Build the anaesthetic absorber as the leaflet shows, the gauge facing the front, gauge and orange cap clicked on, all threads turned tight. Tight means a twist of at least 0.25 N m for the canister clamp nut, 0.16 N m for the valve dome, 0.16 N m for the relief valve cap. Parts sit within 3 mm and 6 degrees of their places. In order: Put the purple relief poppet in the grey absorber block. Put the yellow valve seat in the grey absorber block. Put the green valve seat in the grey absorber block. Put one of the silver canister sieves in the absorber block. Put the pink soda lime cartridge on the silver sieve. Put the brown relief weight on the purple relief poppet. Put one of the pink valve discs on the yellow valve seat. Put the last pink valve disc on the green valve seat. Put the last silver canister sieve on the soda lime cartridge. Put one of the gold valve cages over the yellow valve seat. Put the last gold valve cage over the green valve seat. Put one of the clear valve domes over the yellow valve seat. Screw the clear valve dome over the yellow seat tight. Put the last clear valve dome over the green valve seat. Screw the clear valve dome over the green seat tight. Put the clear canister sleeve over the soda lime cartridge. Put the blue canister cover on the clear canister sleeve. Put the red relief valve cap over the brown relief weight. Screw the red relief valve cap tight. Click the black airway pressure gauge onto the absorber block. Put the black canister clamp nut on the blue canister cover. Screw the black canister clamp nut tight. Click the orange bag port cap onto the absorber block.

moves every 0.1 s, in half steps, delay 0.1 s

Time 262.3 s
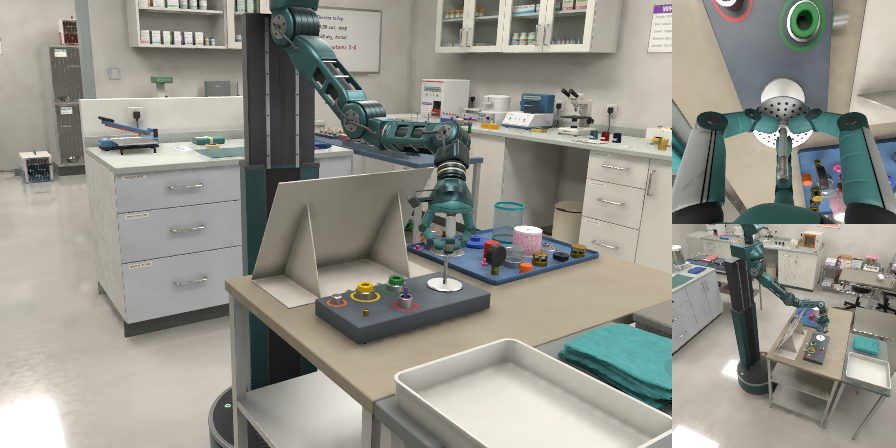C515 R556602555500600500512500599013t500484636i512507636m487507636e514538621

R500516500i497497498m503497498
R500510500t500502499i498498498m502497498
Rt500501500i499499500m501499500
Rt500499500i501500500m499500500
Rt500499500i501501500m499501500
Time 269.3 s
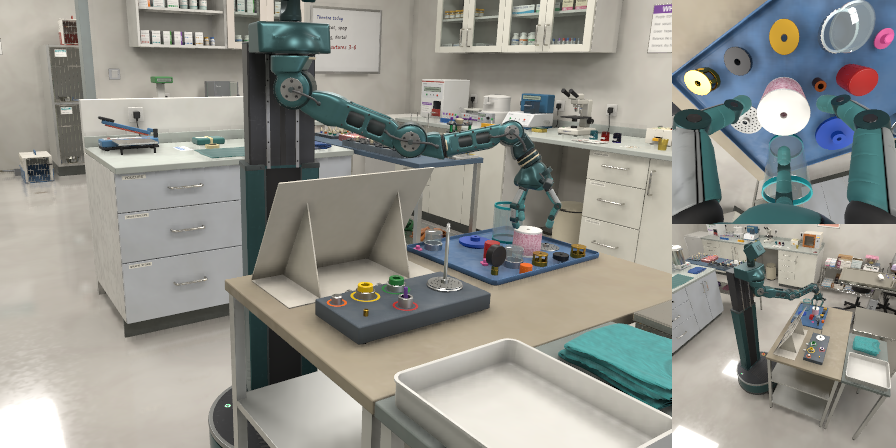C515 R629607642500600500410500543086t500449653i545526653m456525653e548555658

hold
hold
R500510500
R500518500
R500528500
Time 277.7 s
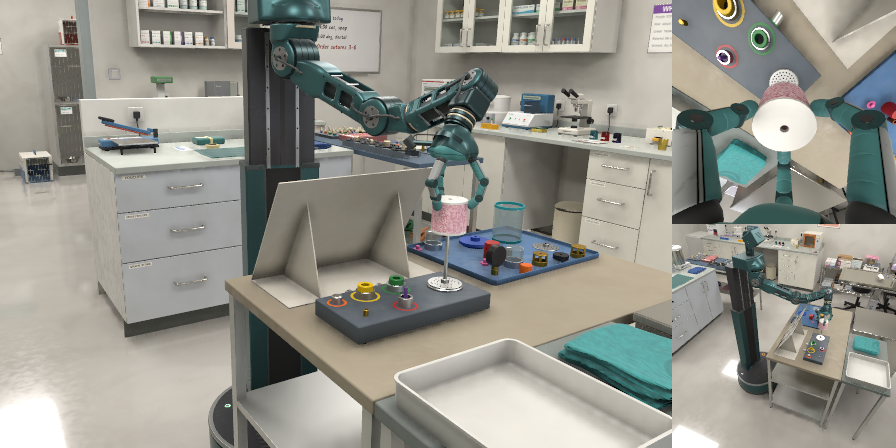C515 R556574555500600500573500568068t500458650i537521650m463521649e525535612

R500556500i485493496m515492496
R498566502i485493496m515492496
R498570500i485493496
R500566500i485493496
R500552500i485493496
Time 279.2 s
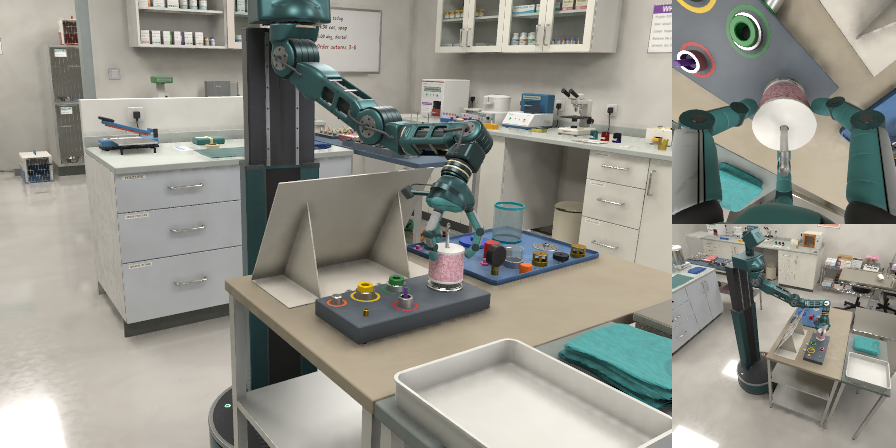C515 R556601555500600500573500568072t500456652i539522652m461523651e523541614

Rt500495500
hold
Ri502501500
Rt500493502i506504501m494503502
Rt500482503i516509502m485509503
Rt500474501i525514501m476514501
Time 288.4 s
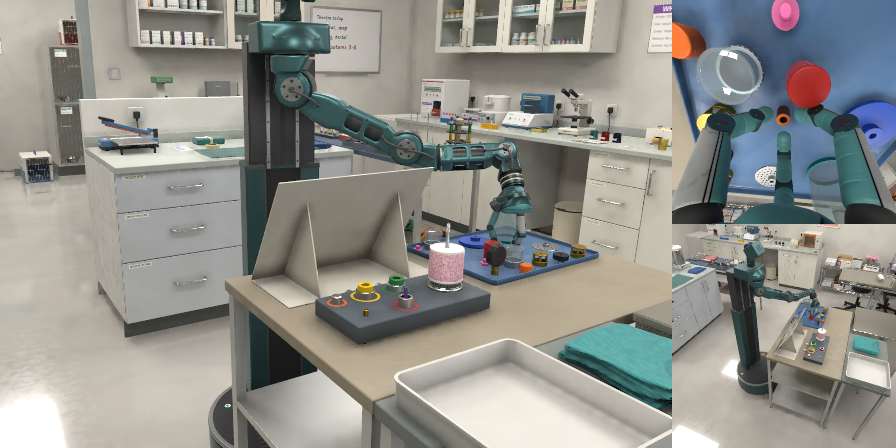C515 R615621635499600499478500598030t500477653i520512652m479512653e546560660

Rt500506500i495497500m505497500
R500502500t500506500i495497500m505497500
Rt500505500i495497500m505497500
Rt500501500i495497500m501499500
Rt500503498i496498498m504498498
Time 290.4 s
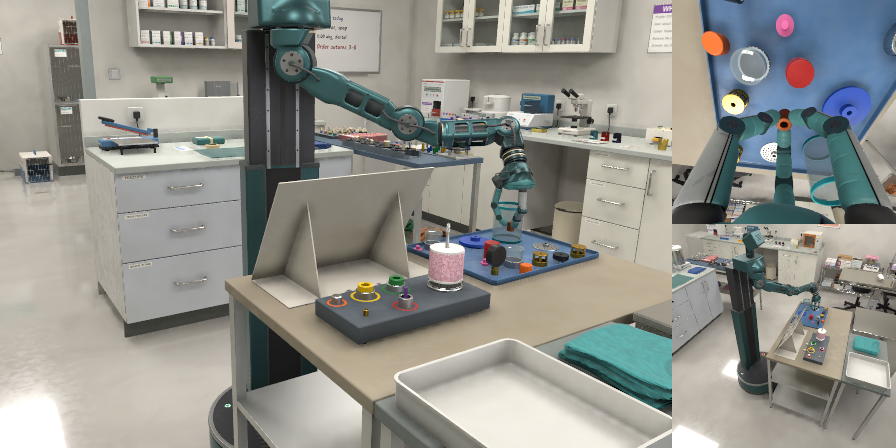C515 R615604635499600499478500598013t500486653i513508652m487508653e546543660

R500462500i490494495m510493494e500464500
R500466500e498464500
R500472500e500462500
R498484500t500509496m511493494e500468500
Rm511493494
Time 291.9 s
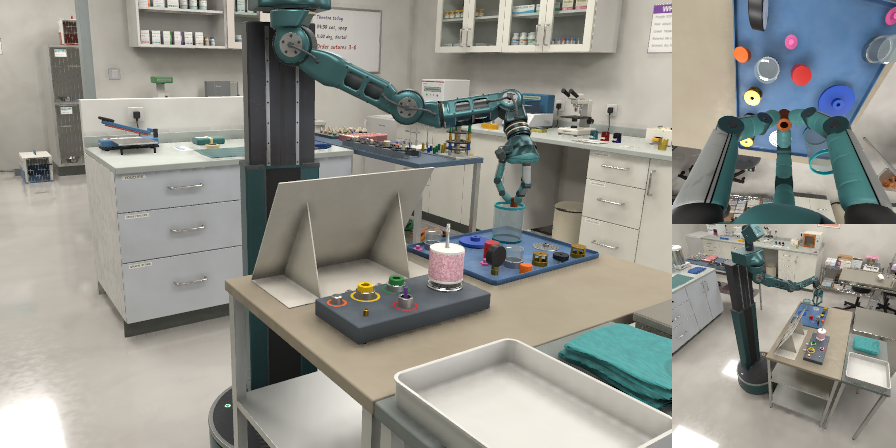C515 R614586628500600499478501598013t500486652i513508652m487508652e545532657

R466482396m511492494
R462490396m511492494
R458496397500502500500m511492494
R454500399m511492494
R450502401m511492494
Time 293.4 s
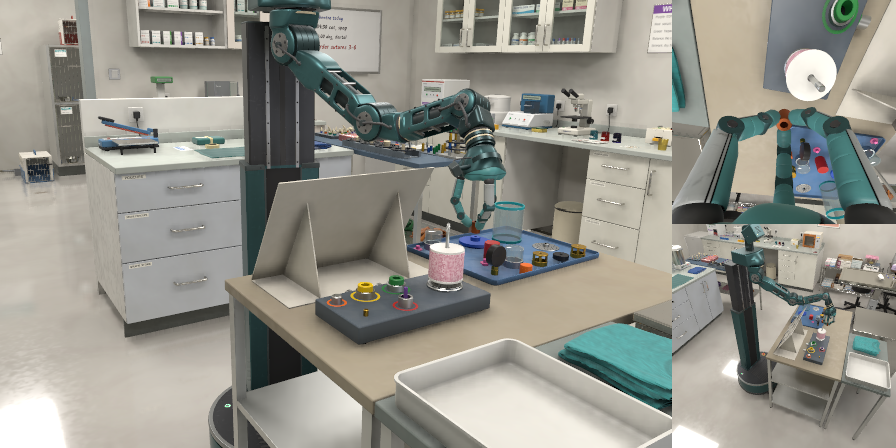C515 R569584553499600500479500598013t500486652i513508652m487508653e521539618

R414504431m511491494
R412508435m511491494
R409516439m511491493
R411528445m511491493
R417540451m511491493
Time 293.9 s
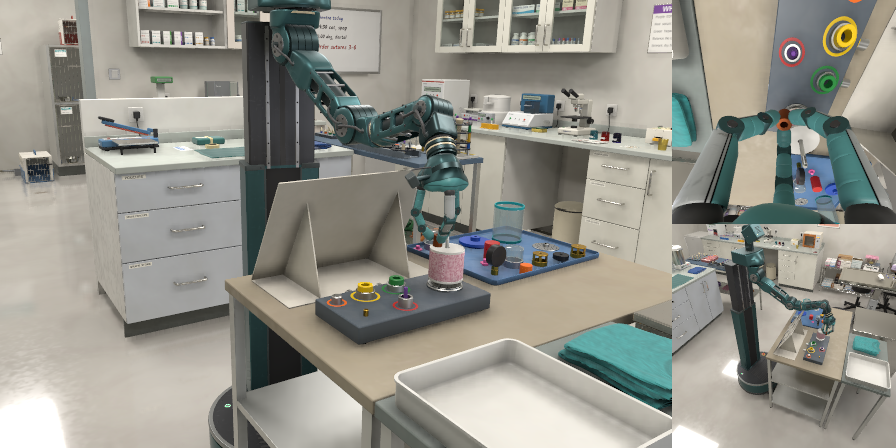C515 R545587535499600500480500598013t500486652i513508652m487508653e509540608

R432550462m510491494
R451558475m510491494
R473556486m510491494
R490546495i491493495m510491493
R498526498i491493495m510491493
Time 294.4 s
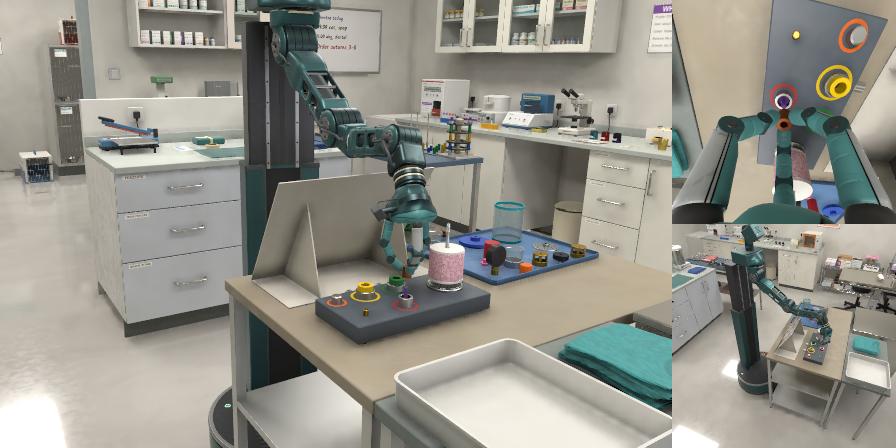C515 R531601528499600500480500598013t500486652i513508652m487508653e500542605

R500510500i491493495m510491493
Ri491493495m510491494
Ri491493495m510491494
Ri491493495m510491494
R500502500i491493495m510491494
R500504500i491493495m510491494
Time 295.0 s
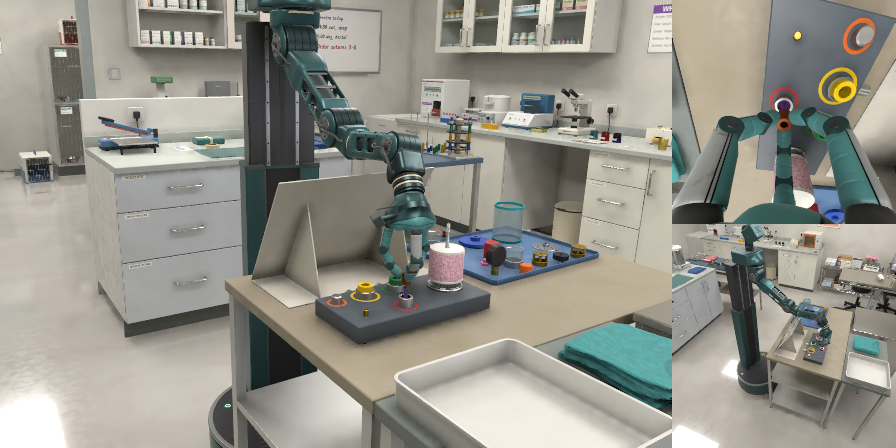C515 R531603527499600500480500598013t500486652i513508652m487508652e500541604

R500506500i491493495m510491494
R500508500i491493495m510491493
R500508500i491493495m510491493
R500506500i491493495m510491493
R500504500i491493495m510491494
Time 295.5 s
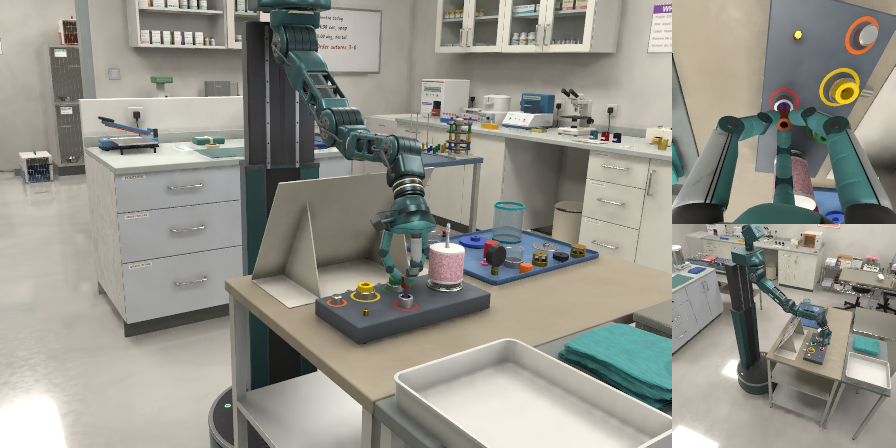C515 R531605528499600500480500598013t500486652i513508652m487508652e500541604

Ri491493495m510491494
Ri491493495m510491494
Rt500510495i491493495m510491494
Ri491493495m510491494
R500504500i491493495m510491494
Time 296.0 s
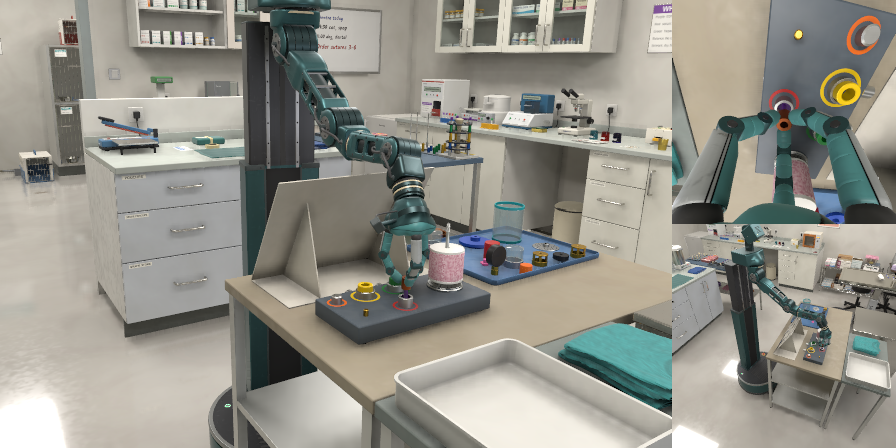C515 R531606527499600500480500598013t500486652i513508652m487508652e500541604

R500508500t500509496i491493495m510491494
R500514500i491493495m510491494
R500520500i491493495m510491494
R500522500i491493495m510491494
R500518500i491493495m510491494
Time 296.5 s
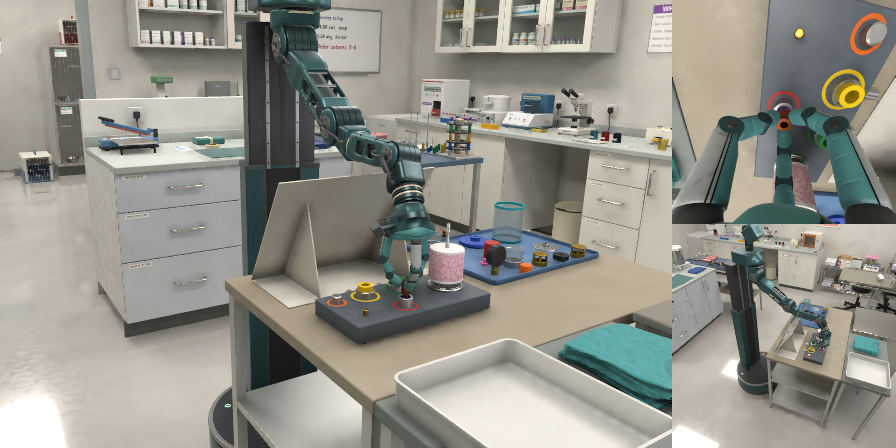C515 R531609528499600500480500598013t500486652i513508652m487508652e500540604

R500512500i491493495m510491494
R500510500i492494496m509491495
Rt500504498i496497498m504496498
Rt500499500i501500500m499500500
hold
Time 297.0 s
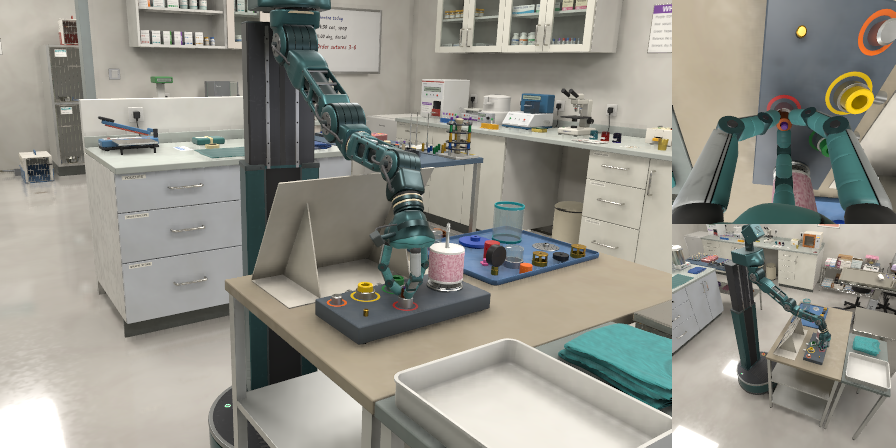C515 R531612528499600500480500598013t500486652i513508652m487508652e501539603

Rt500498500i502501500m499501500
Rt500498500i502501500m498501500
Rt500496500i503502500m497502500
Rt500495500i504502500m496502500
hold
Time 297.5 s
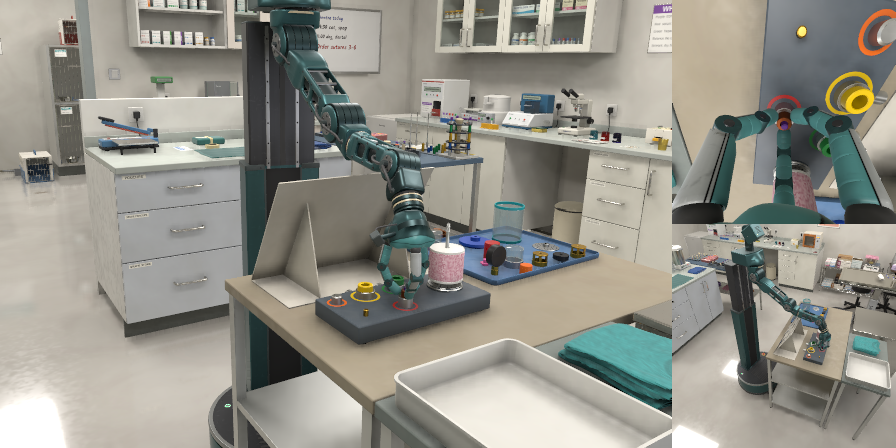C515 R531612527499600500480500598020t500482653i516509653m484509653e501539603

Rt500497500
hold
hold
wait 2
R500496500
R500484500e500484500
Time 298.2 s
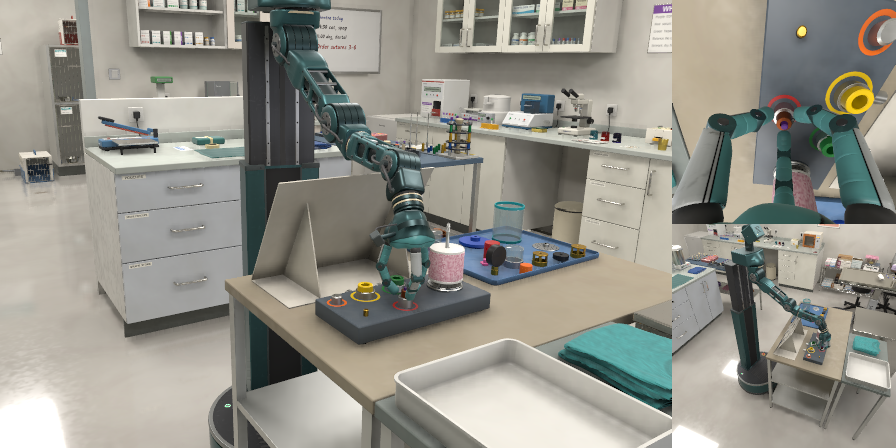C515 R531612527499600500480500598028t500478653i519511653m481511653e501539603

R500468500e500466500
R500456500e498460502
R500456502e498464502
R500464502e500460500
R500478500e500468498
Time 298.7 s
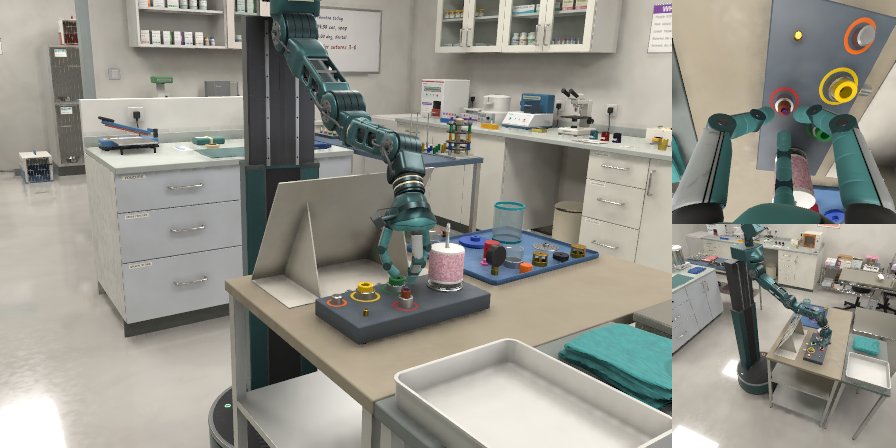C515 R532602527500600500480500598028t500478653i519511653m481511653e501532603

Re500484498
hold
hold
hold
R500496500t500501500i499500500m501499500
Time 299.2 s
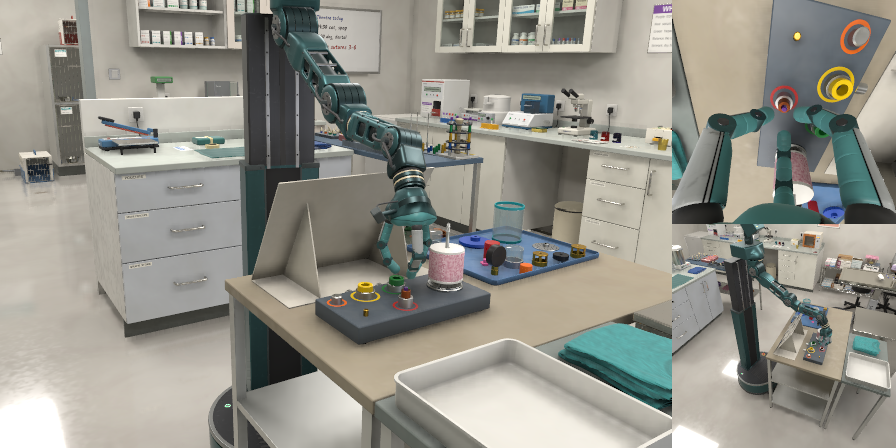C515 R532601527499600500480500598028t500478653i519511653m481511653e501527603

R500482500t500503499i497498499m503498499
R500464502500500498500t500506498i493496497m507496497
R500442502t500502499i498499499m502499499
R500428504t500503499i496498498m505497498
R507422512500496500500t500498501i502501501m497502501
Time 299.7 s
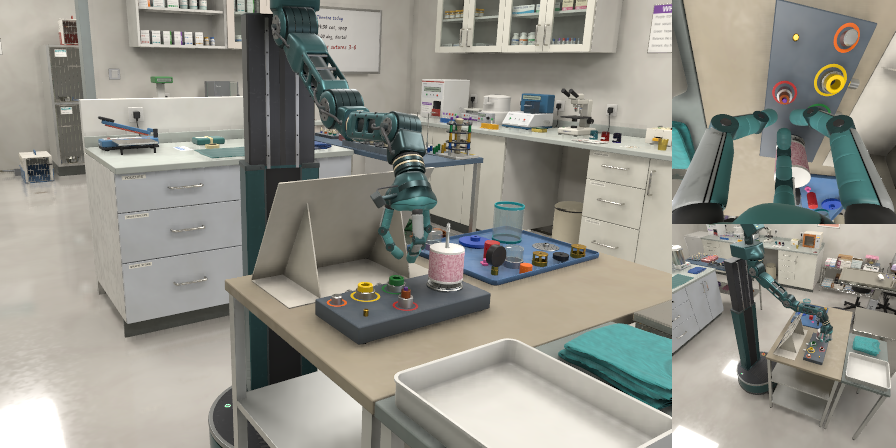C515 R532591527501600499480501598018t500482651i515509651m485508651e500531605

R518426527500492502500
R535442548502488502500i503502502m497502502
R550462569502484500500
R559484582502480500500
R563500588500480500500
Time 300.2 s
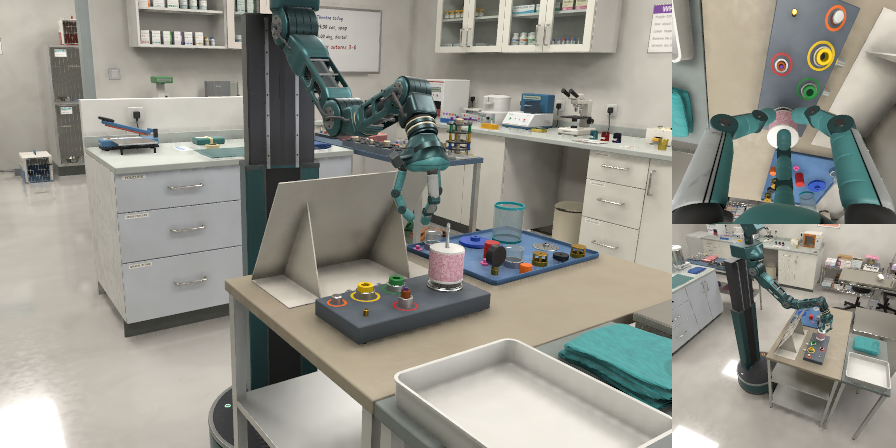C515 R540576539500600499470501595023t500480652i517510652m483510653e502536610

R563510590500478500500
R561516588502478500500
R561520586502478500500
R563522586502480500500
R563522588500480500500
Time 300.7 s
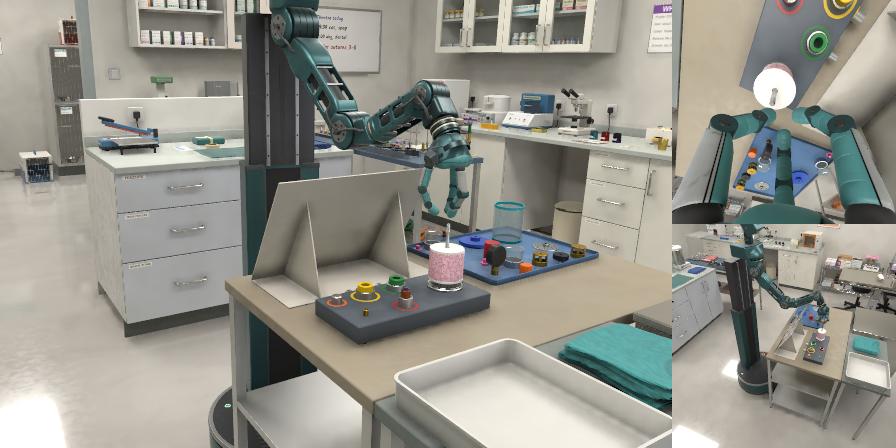C515 R557580563500600499451501587023t500480652i517510652m483510653e507545624

R563520588500478500500
R561522588502478500500
R563522588502478500500
R561522588500478500500
R561522586500478498500
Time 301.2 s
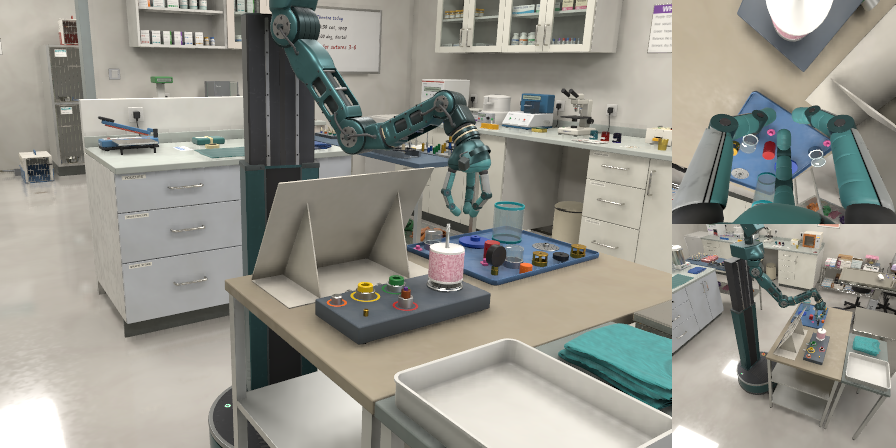C515 R574586587500600500435500576023t500480652i517510652m483510653e512550636

R561528586502480498500
R559534586502480500500
R557544581500480500500
R554556573500482498500
R543572559500486498500
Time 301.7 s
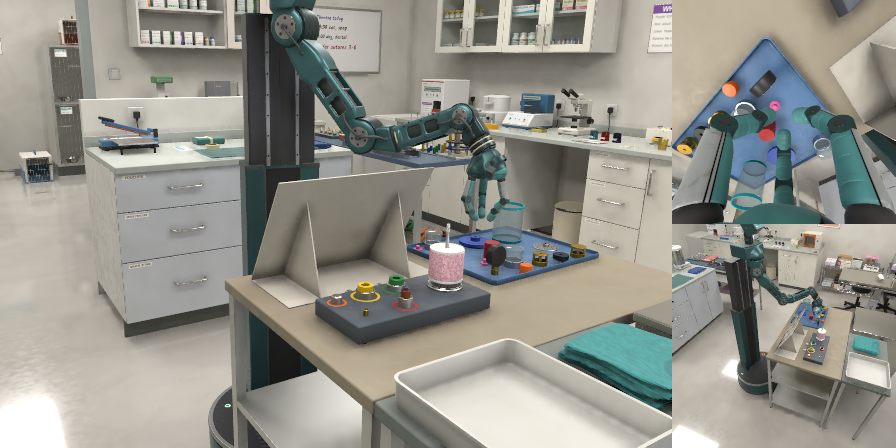C515 R589595609500600500422500562023t500480652i517510652m483510653e517551646

R530582542500490498500
R515582521
R506574508
R500558500
R498542500500500500500
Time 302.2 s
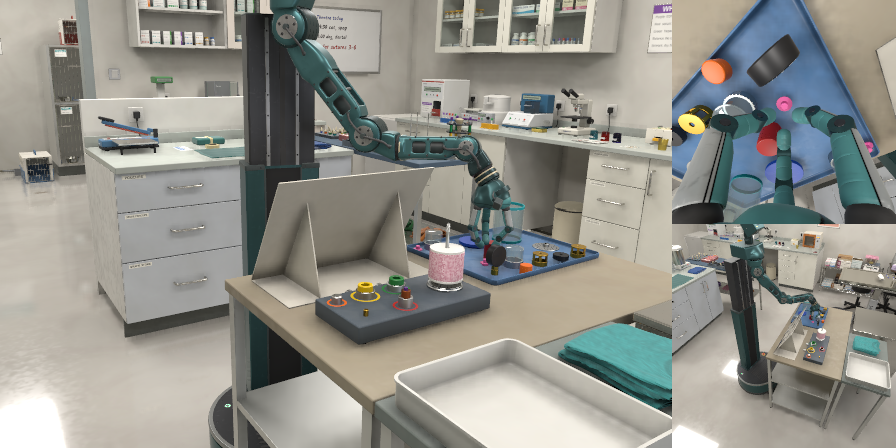C515 R595616617500600500418500557023t500480652i517510652m483510653e519550650

R498520498
R500506500
hold
hold
R500504498
R500510498
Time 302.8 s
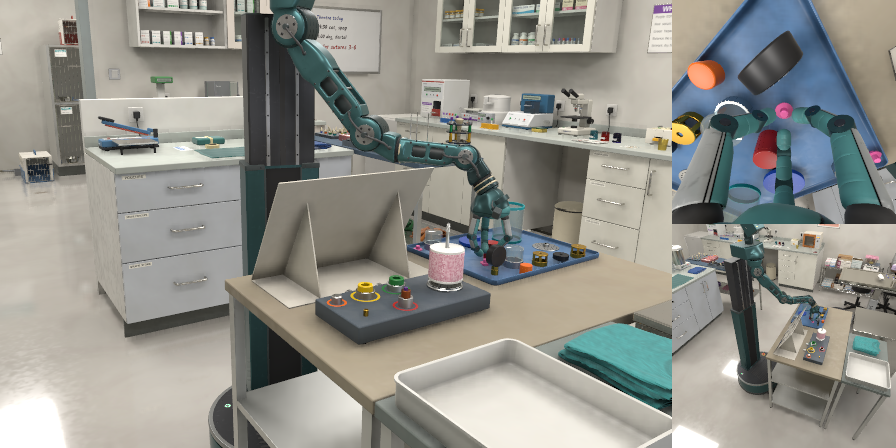C515 R595620617500600500418500557023t500480652i517510652m483510653e520550650

R500516498
R500518500t500502500i498499500m503498500
R500516500t500504500i496497500m505497500
R500512500t500504500
Rt500504500i495497500m505497500
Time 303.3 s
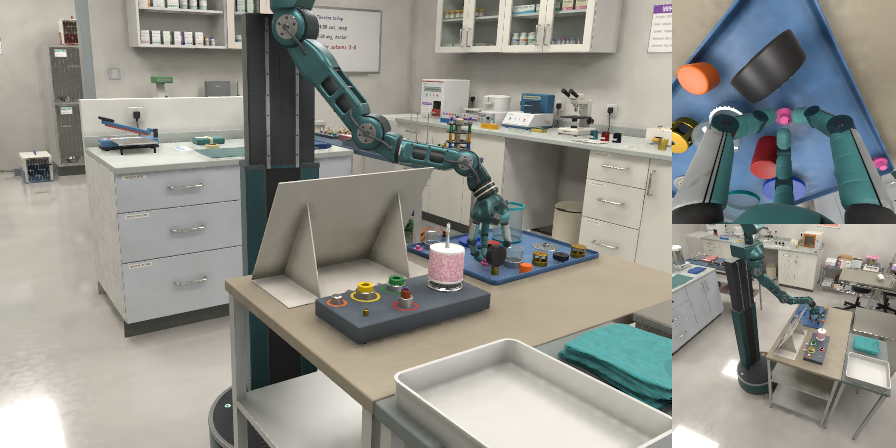C515 R595624616500600500418500557019t500482652i516509653m485509653e521548649

Rt500504500i495497500m505497500
Rt500504500i495497500m505497500
Rt500504500i495497499m501499499
Rt500502499i496498498m505497497
Rt500505497i492496495m509495494
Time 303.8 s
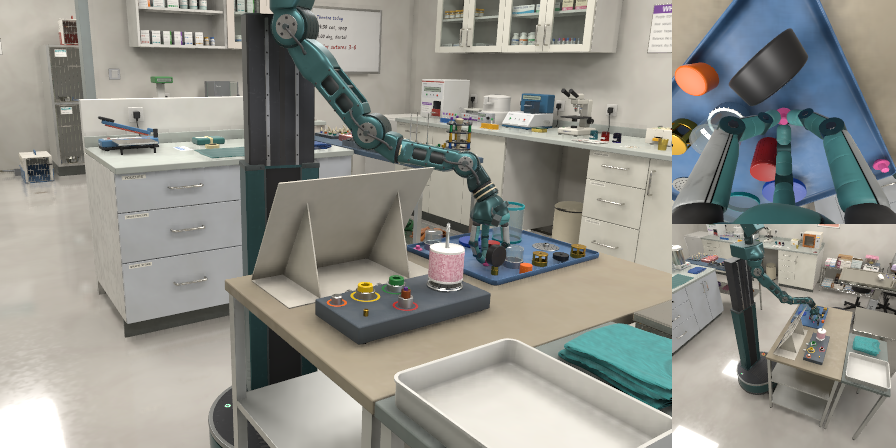C515 R595624616500600500418500557009t500486653i511507653m489506654e521548649

Rt500504497i494497496m507496496
hold
hold
hold
R500488500
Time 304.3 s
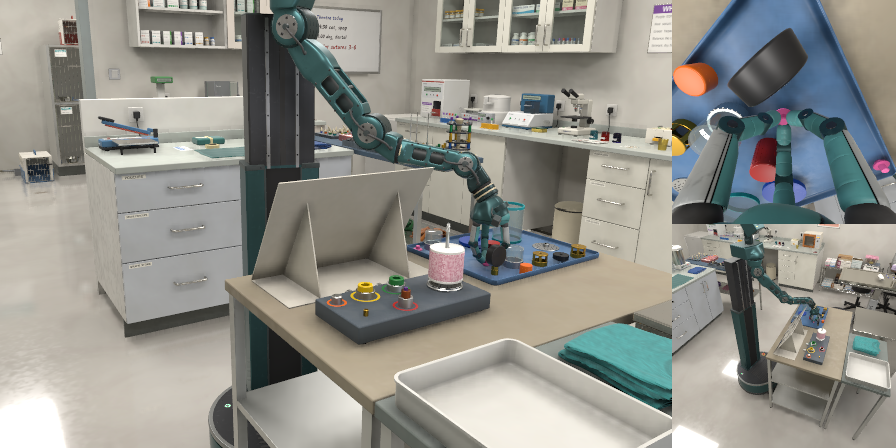C515 R595624616500600500418500557008t500487652i511506652m491505652e521548649

R500472500
R498454498
R494438494500502500500i494496496
R481426481500512500500
R464424468500522500500t500505498i493496496m507496497
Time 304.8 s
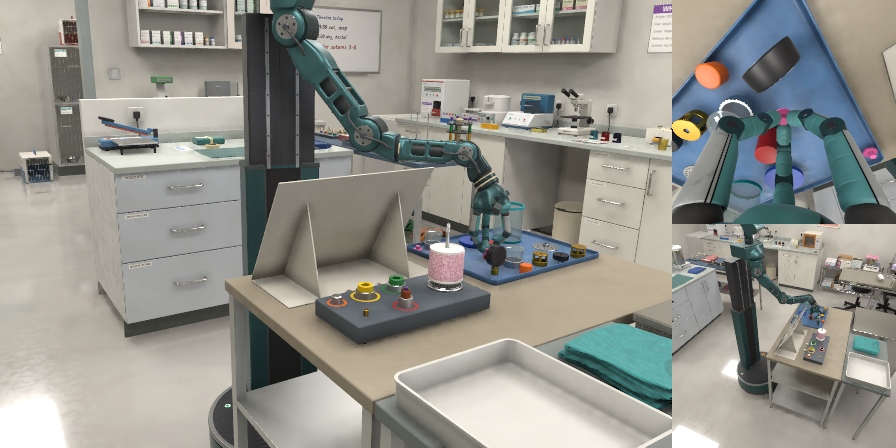C515 R595617616500600500418500558008t500487652i511506652m491505652e519550650

R452438457502532500500i493495496m507495496
R445456451502536502500t500506497i492495496
R443472445500538502500
R443482445500540502500m507495496
R443490447500540500500
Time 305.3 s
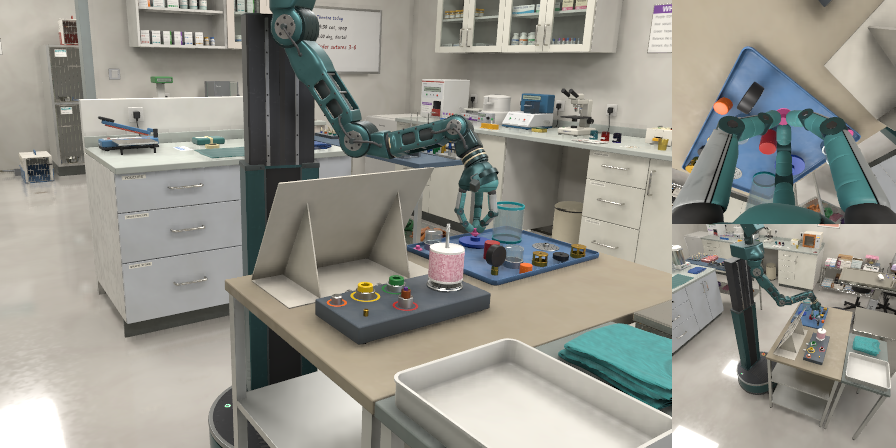C515 R582601604501600500438500578007t500487652i510506652m491505652e513554647

R443492447500538500500
R443494447500538502500
R443494447500538502500
R443492447500538500500
R441492446500538500500
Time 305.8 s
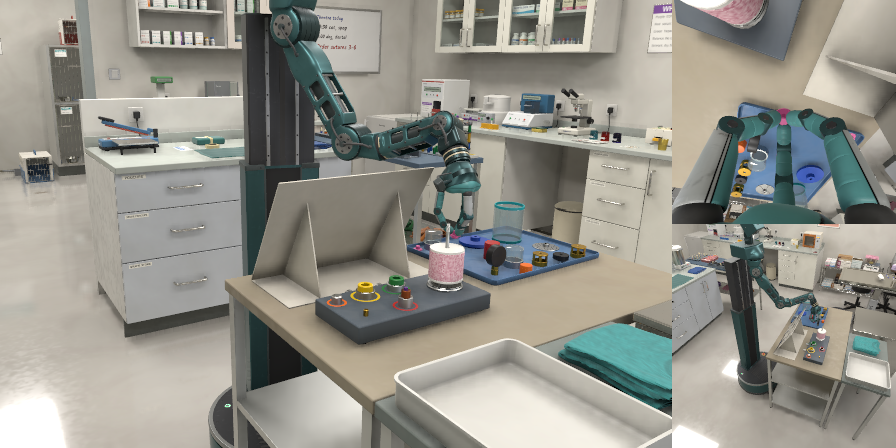C515 R567598590501600500470500595007t500487652i510506652m491505652e508555643

R441494446500538502500
R443494447498538502500
R443494445498538502500
R443492445500538502500
R443492447500538500500
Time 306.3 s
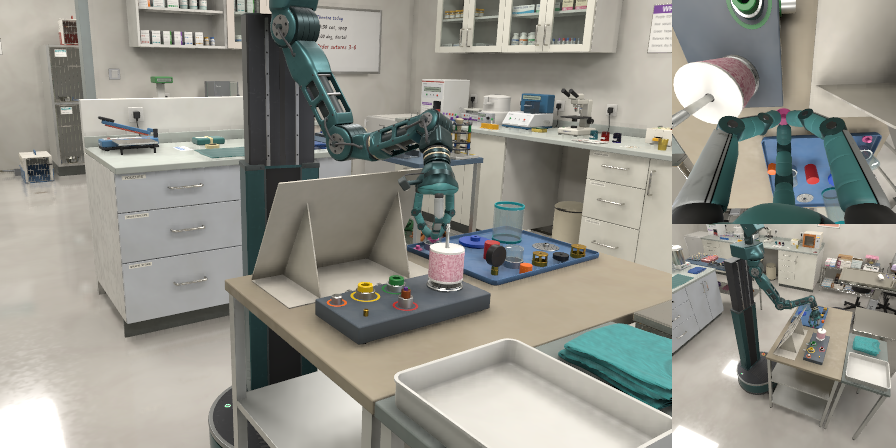C515 R551597576500600500505500600007t500487652i510506652m491505652e505554637

R443492447500538500500
R443492447500538500500
R443492447500538500500
R443494447500540502500
R443494447500540502500
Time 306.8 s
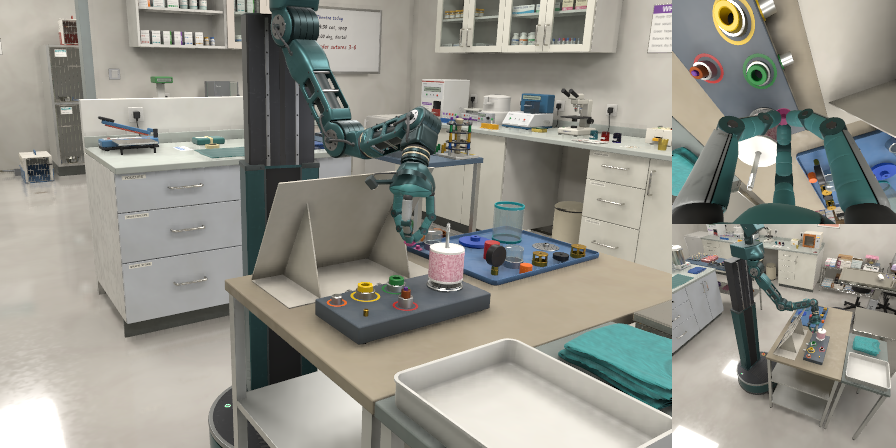C515 R536595561501600500539500592007t500487652i510506652m491505652e502551628

R443496447500538502500
R443502447500538500500i493494496m507495496
R443512447498536500500i493494496m507495496
R447524451498534500500i493494496m507495496
R456538459500528500500i493494496m507495496
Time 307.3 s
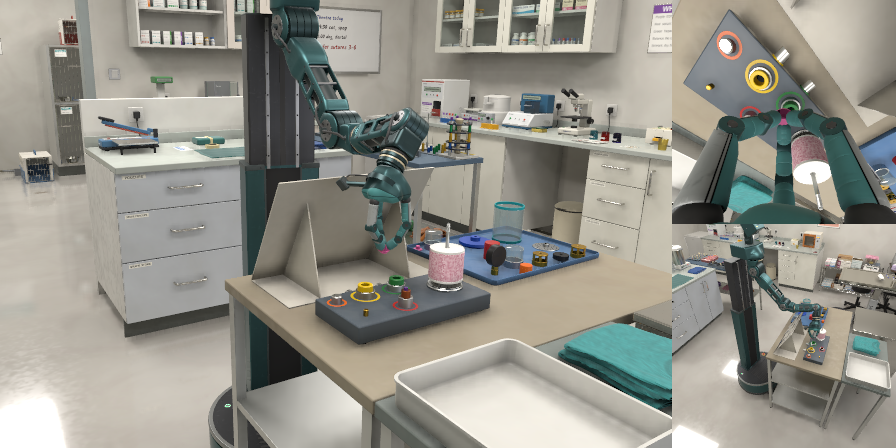C515 R521595547500600500569500572007t500487652i510506652m491505652e500543616

R468550470500522502500i493494496m507495496
R481550483500514502500i493494496m507495496
R494540494i493494496m507495496
R500522500i493494496m507495496
R500506500498500500500i493494496m507495496
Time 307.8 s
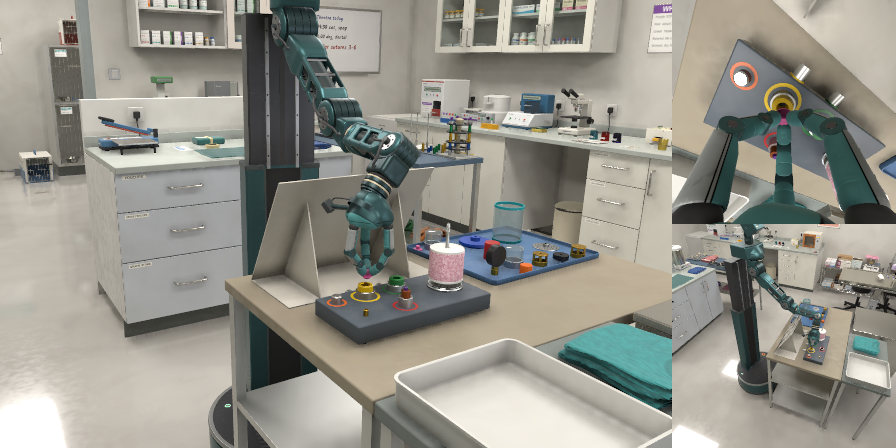C515 R513606540500600500581500559007t500487652i510506652m491505652e499536608

Ri493494496m507495496
Ri493494496m507495496
Ri493494496m507495496
R500504502i493494496m507495496
R498506502i493494495m507495496
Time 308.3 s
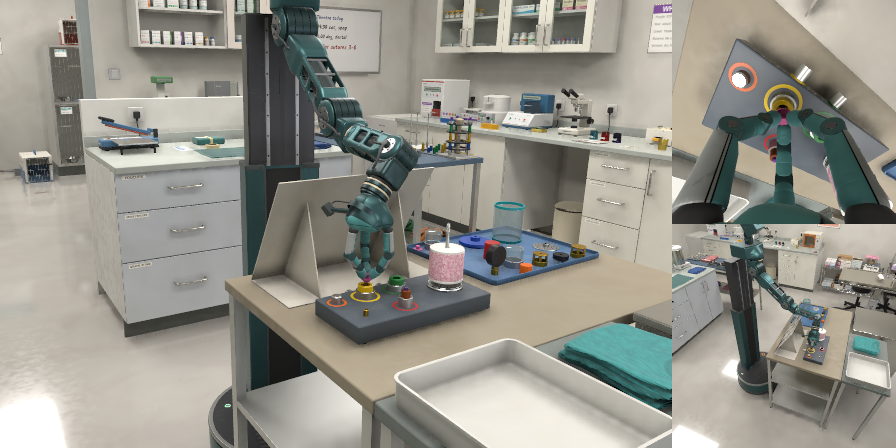C515 R513607540500600500581500559007t500487652i510506652m491505652e499536608

R498510502i493494495m507495496
R498512500i493494496m507495496
R500510500i493494496m507495496
R500510500i494494496m507495496
Ri493494496m507495496
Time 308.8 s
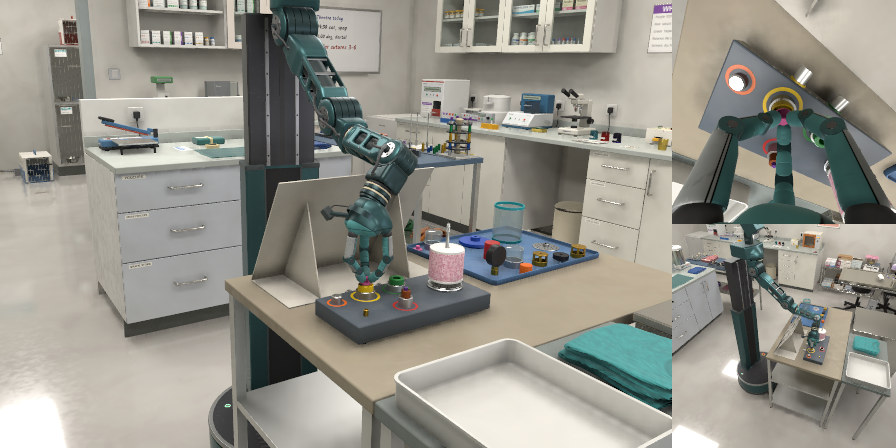C515 R513610540500600500581500559007t500487652i510506652m491505652e499536608

Ri493494496m507495496
Ri493494496m507495496
Ri493494496m507495496
Rt500504498i495495497m505496497
Rt500501499i498498499m502499499
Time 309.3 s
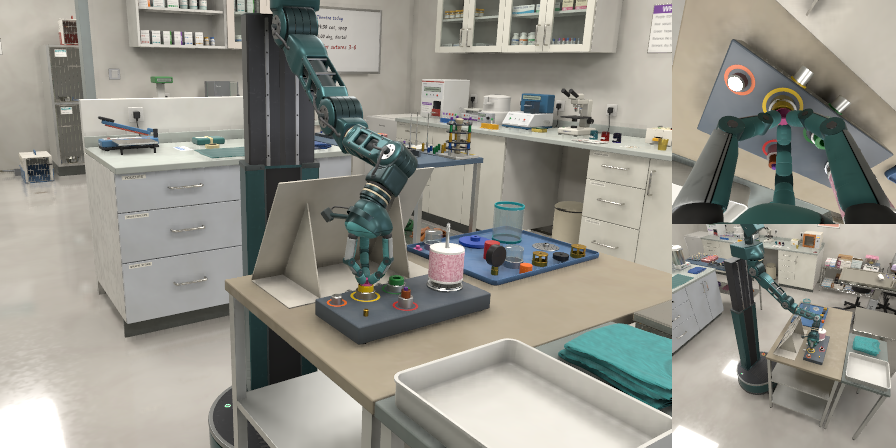C515 R513610540500600500581500559007t500487652i510506652m491505652e499535608

Rt500499500i501500500m499500500
Rt500499500i501501500m499501500
Rt500498500i502501500m498501500
Rt500498500i502501500m498501500
Rt500497500i503502500m497502500
Rt500498500m496503500
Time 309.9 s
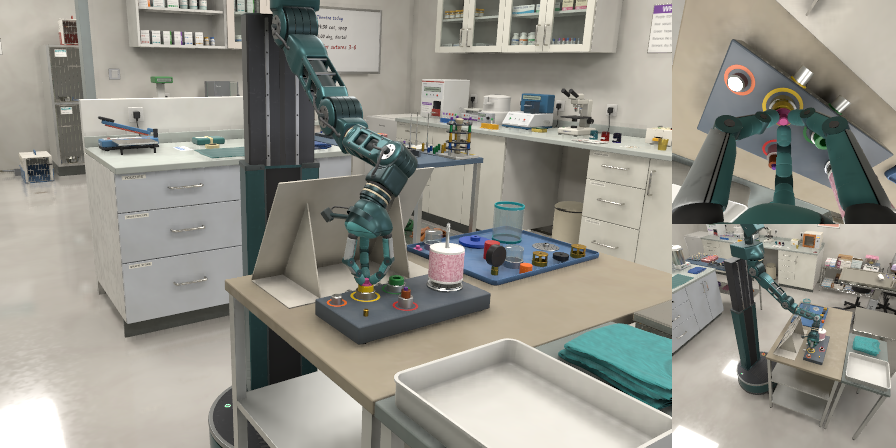C515 R513610540500600500581500559013t500484652i513507652m488507653e499535608

hold
hold
R500496500i501501500
R500484500
R500466500t500499501
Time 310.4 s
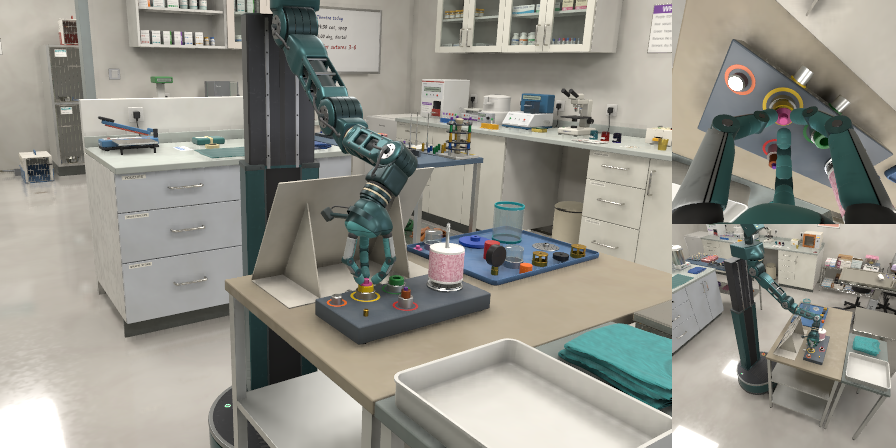C515 R513610540500600500581500559019t500482652i515509652m485509653e499535608

R500444500
R500426498500502500500i499500499m501499499
R500410496500504500500t500501500i499500500m500500499
R500398494502506500500m499500500
R500394494502506500500m499500501
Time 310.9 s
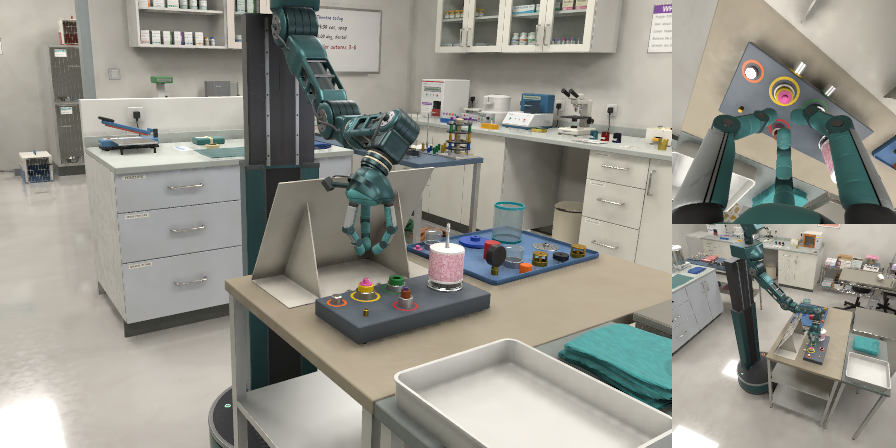C515 R513591540500600499582501558019t500482653i515509652m485509652e498538610

R500394492500508500500
R503396490500508500500
R501398490502510500500
R501410490502508500500
R500424492500508500500
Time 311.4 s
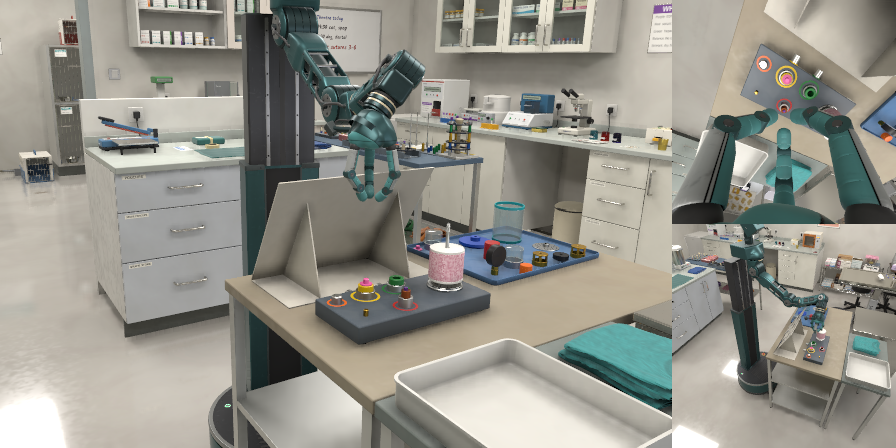C515 R513563537500600500586500551019t500482653i515509652m484509653e501528604

R500444494
R500460496500504500500
R500480498
hold
R500500500
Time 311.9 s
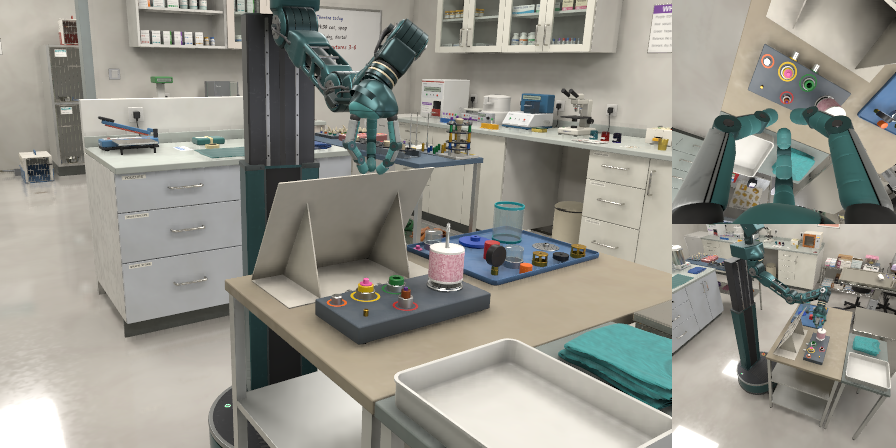C515 R513552536500600500588500548019t500482653i515509652m484509653e503521599

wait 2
B499500497
B498500491
B497500483
B496500476
B494500469
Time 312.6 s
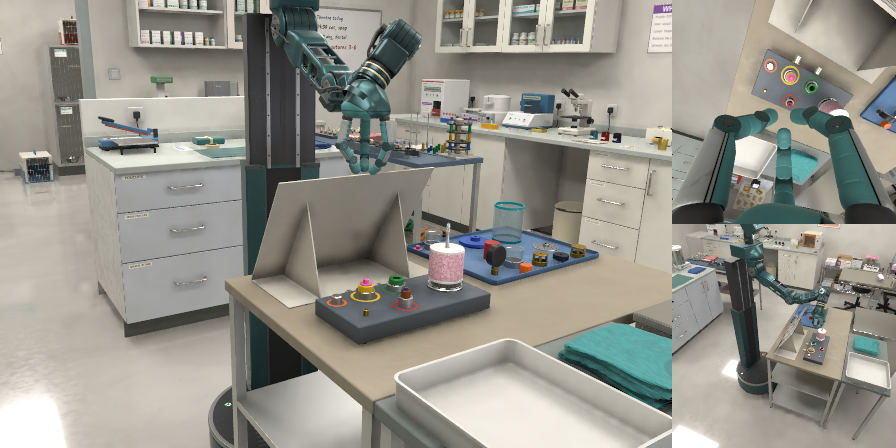C515 R508552535500600500589500545019t500482653i515509652m484509653e500520599

R496500500 B492500463
B491500457
B491500451
B490501445
B488501440
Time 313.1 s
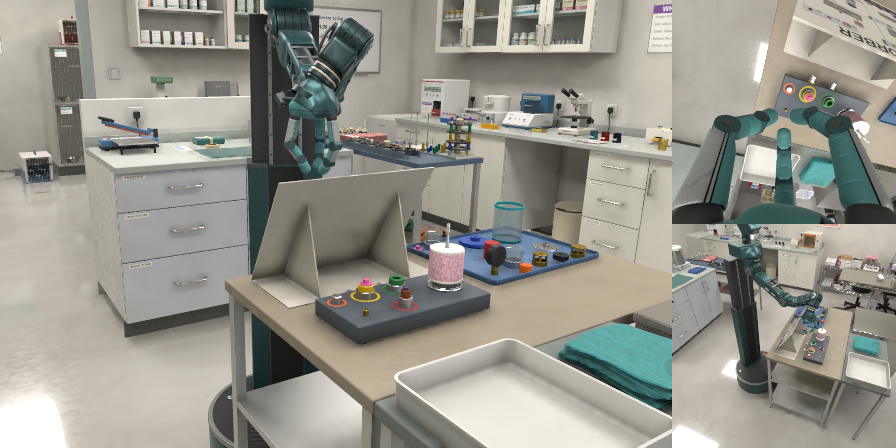C515 R483552535500600500595500531019t500482653i515509652m484509653e486521599

R498500500 B487501436
B486501432
B486501428
B485501424
R500500500 B484501421
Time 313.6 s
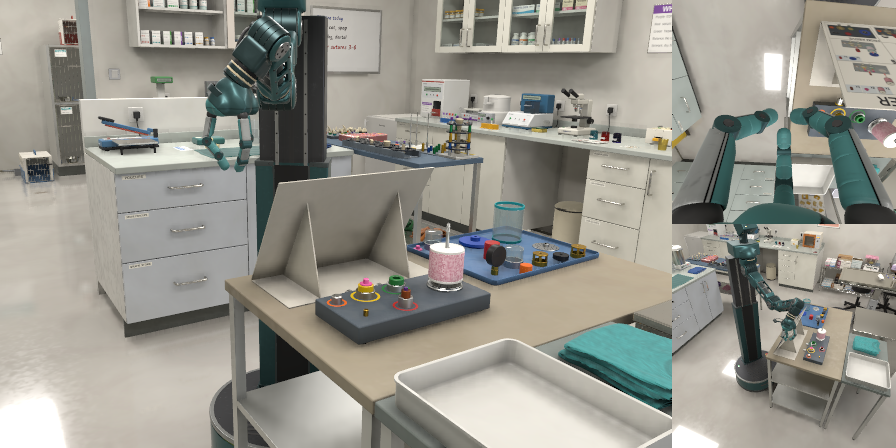C515 R442552542500600500600500506019t500482653i515509652m484509653e462521603

B483501418
B483501416
R500498502 B483501414
B483502413
B483502413
